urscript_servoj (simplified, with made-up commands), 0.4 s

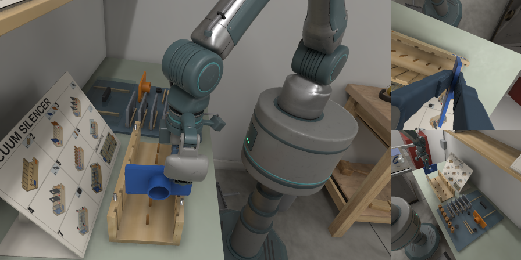R joints -50 34 101 -1 45 39, 386 425 211, 0 -1 -100, -21 98 -1, 8. Torso joints 320. Base. Camera 353 820 621, 2 -81 -58, -98 -12 14
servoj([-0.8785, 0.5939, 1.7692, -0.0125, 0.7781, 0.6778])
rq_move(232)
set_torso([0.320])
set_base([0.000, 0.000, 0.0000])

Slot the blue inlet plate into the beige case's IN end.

servoj([-0.9229, 0.6579, 1.7060, -0.0087, 0.7700, 0.7863])
rq_move(254)
set_base([0.000, 0.000, 0.0001])
